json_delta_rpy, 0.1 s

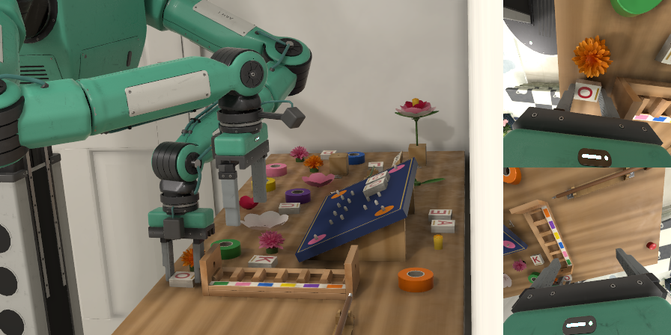R 516 -288 197, -1 -1 -100, 0 -100 1, 110. L 330 -156 17, 0 -10 -100, 100 5 0, 45. Base. Camera 972 -1443 578, -35 90 -25, 94 34 -8

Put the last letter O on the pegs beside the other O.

{"left": {"position": {"x": 0.4, "y": 0.5, "z": 5.5}, "grip": 0.32}}
